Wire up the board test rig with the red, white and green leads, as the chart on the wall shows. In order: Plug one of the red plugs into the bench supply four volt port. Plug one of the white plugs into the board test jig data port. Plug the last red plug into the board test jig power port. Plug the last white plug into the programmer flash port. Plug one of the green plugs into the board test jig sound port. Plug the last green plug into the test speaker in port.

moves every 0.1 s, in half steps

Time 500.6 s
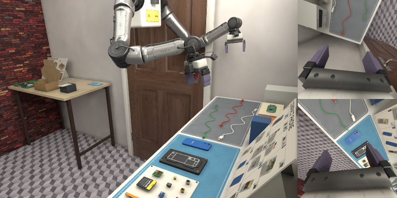C519 R553561484517598496550488414094e466525503 L640541606503599484411510545094e579528659

hold
B500500498
B501500493
B501500487
B502500480
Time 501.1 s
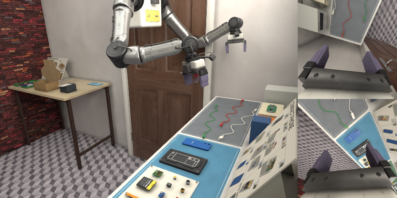C519 R549561482517598495547488413094e463525503 L639541602503599484413510547094e580528657

B503500473
B503499466
B504499460
B504500454
B505500449
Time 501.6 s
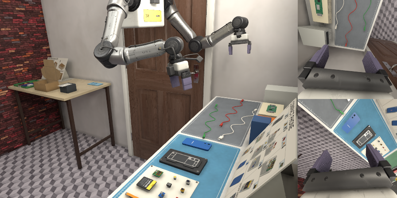C519 R529561474516598493534488407094e449525506 L636541578500599484421510560094e585528643

B506500444
B507501439
B507501434
B508501430
B509501427
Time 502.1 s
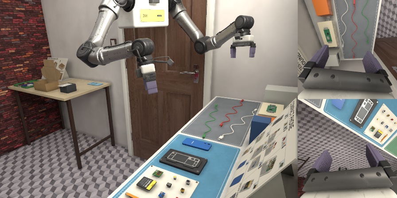C519 R499561466514598490513488402094e425525517 L626541545497599484436510576094e590528618

B509502424
B509503421
B509504418
B509505417
B510505417
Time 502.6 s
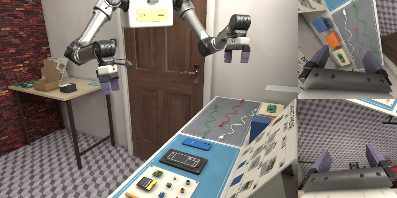C519 R452561470510598486479488403094e401525539 L598541502492599486464510593094e589528585

B510505417
B509506417
B508507417
B507507418
B506507420
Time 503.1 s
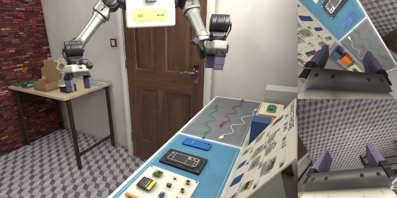C519 R413561487505598483450488414094e386525569 L562541472488599490495510599094e579528554

B506507423
B506507426
B505507429
B503507433
B503506438
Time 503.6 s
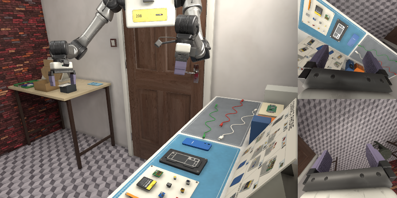C519 R386561514500598483429488431094e382525600 L525541459485599493522510597094e563528532

B503506442
B502505447
B501504453
B501504459
B501504465
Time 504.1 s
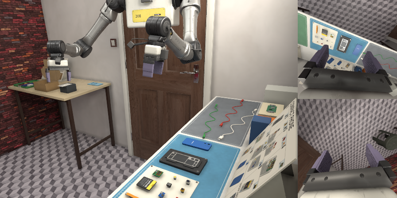C519 R373561534497598483418488444094e385525622 L501541456484599496538510592094e549528521

B501503471
B501502478
B500501484
B500501491
hold
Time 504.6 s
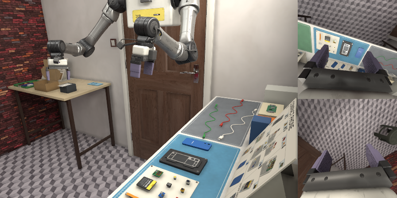C519 R368561544496598483414488451094e387525631 L490541457484599497545510589094e543528517

hold
hold
hold
hold
L506506501498506498460
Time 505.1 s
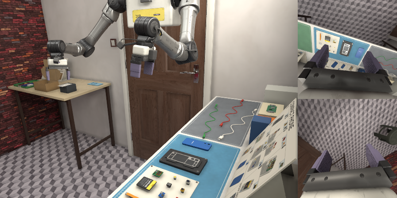C519 R368561544496598483414488450094e387525631 L490541456484599497546510588094e543528517

L513516505497514493460
L528532512496526489460
L540546516495538485500
L549554520496544481500
L551554522498546479460
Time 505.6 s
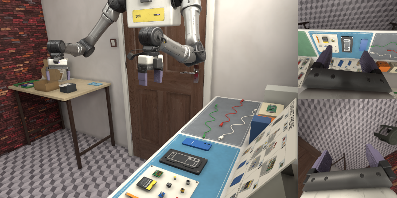C519 R368561544496598483414488450094e387525631 L500552460497600496572505569072e553531519

L553550523500548480460
L554548525502548480460
L557548530502546480466
L557546532504546480500
L557544532508546481500
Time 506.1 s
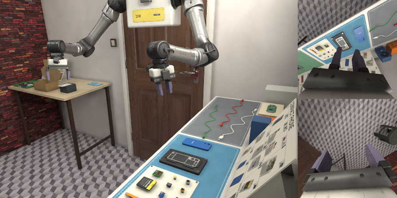C519 R368561544496598483414488450094e387525631 L515566468514599496595488530027e569532522

L557540532510546482500
L560538535510546482500
L562536539510546482500
L562532539512546480500
L563528539514544480500e556480503
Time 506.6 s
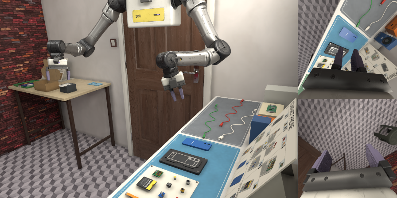C519 R368561544496598483414488450094e387525631 L531575479530595496594470485024e585530525

L563524539516544481500
L565524542517544479500
L565522544518544479500
L567516542518542479500
L569514541517542477500
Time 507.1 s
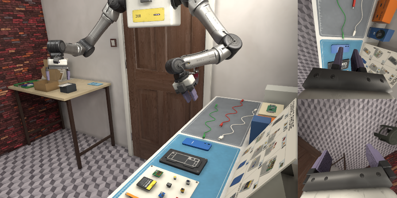C519 R368561544496598483414488450094e387525631 L548581489545589495575460447024e599524526

L569512542517542477500
L571510543519542477500
L573510543519542477500
L573508541517540475500
L573508541517540475500
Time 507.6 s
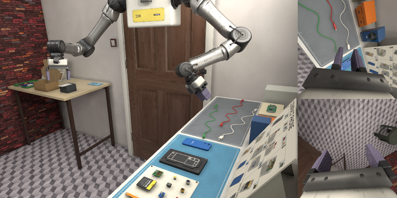C519 R368561544496598483414488450094e387525631 L569584502562577487533459415024e612516529

L574508539517542475500
L576508540519540475500
L577508542519540475500
L577506544519540475500
L579504544521540476500
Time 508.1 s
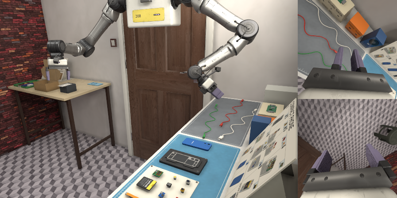C519 R368561544496598483414488450094e387525631 L588586512570566475493471404024e622508532

L579504544521540476500
L577502544521538478500
L571500543520534480500
L558498534518526483500
L542498525515520489500
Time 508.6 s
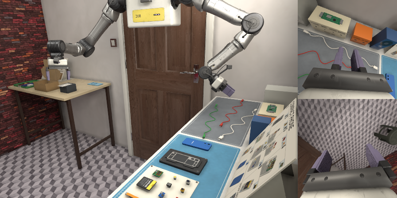C519 R368561544496598483414488450094e387525631 L609586524572558462456496410024e630499535

L524500515509512494500
L513500509
L504500503500502498500
hold
hold
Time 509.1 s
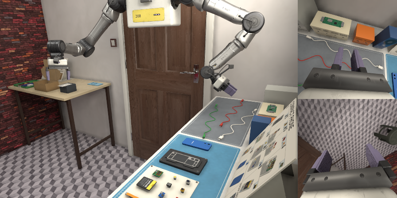C519 R368561544496598483414488450094e387525631 L612586526572557460452500412024e631498536

L508500512500488500500
L520500531500474502500
L541500561502460502500
L557500589502450502500
L565500605500446502500
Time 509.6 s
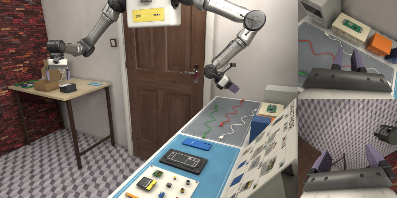C519 R368561544496598483414488450094e387525631 L620586538579558482478500402024e634495539

L568500610500444502500e518472510
L566500607502442502500
L566502607502442502500
L564508609500444502500
L562516606500444502500
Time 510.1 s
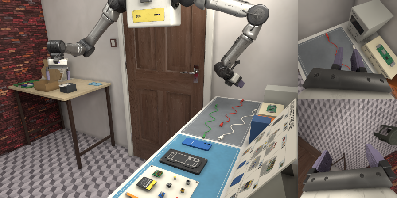C519 R368561544496598483414488450094e387525631 L639587571575560528536499407024e639488542

L557530601502444502500
L551550592500444502500
L536576573500446502500
L523592549499450504500
L512584529497462504500
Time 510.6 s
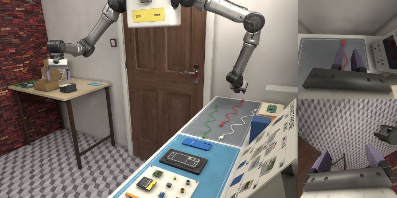C519 R368561544496598483414488450094e387525631 L650605591552561560576500435024e638496549

L508564520498474502500
L505538513500486502500
L503520507
hold
hold
hold
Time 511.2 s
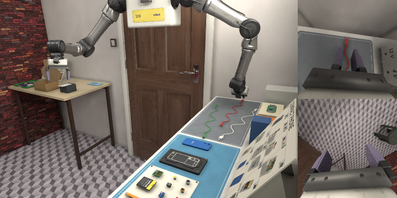C519 R368561544496598483414488450094e387525631 L651613594546562564581500442024e635503554

L514510519
L527522540
L529530549
L526534542
L521532529
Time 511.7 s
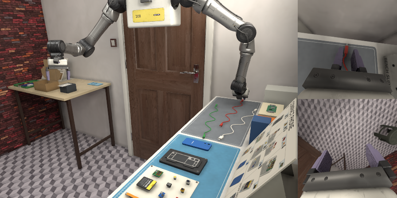C519 R368561544496598483414488450094e387525631 L657619602546562564581500442024e633510560

L513528519
L505520507
L502512502
hold
hold
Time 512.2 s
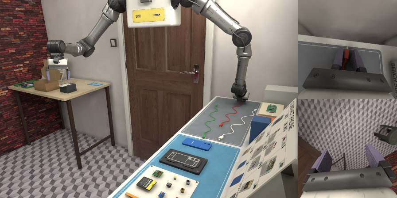C519 R368561544496598483414488450094e387525631 L659624605546562564581500442024e630515564

hold
L500500500500500500476
hold
hold
hold
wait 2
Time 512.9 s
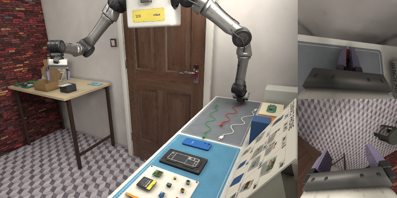C519 R368561544496598483414488450094e387525631 L659624605546562564581500442010e630515564

hold
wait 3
L500492500
L500478498500502500500
L503456496500510498500
L506436493500522498500
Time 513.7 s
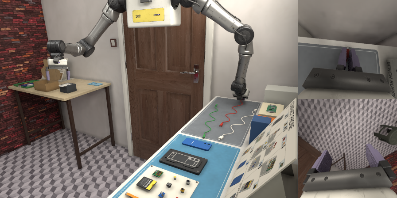C519 R368561544496598483414488450094e387525631 L659619605548562562579500439010e633510561

L506426489500538500500
L508426481500550500500
L511436466500556500500
L515448448500558500500
L518466432500560500500
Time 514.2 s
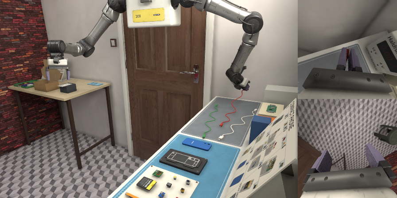C519 R368561544496598483414488450094e387525631 L661602598569562538549500413010e640495554

L520484422500560498500
L518502420500558498500
L516516422500558500500
L511538435500560500500
L508556451500560500500e476554518
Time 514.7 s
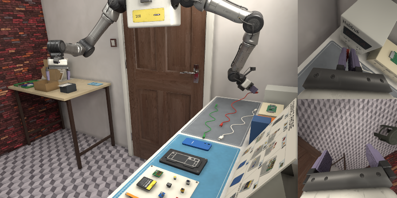C519 R368561544496598483414488450094e387525631 L666601578579562496495500400010e638497553

L507562467500558500500
L508558473500554500500
L509544484500542500500
L508530489500528500500
L507516493500514500500
